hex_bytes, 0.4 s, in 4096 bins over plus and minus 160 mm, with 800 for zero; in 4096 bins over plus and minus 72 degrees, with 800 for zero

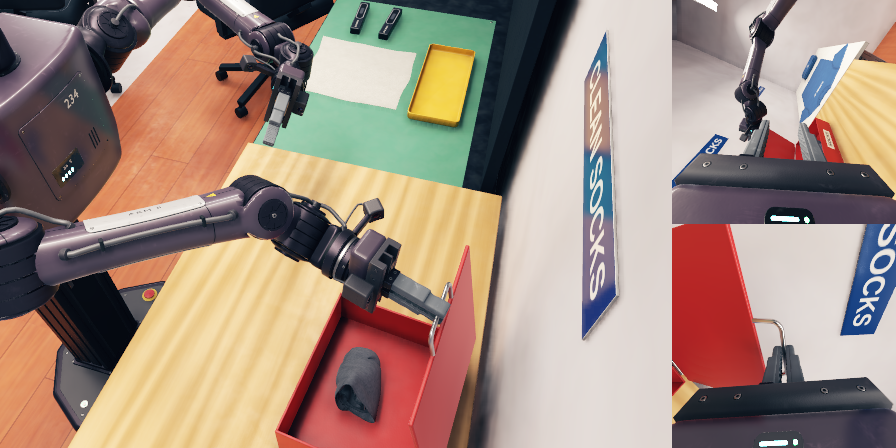R 128 588 341, 84 8 -54, 7 -100 -4, 6. L -111 643 742, -15 0 -99, -31 95 4, 40. Base. Camera 961, 0 77 63, 100 0 0

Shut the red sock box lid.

74159B3DD8698027EBFFF800800800800800800A1F7FC8007FF
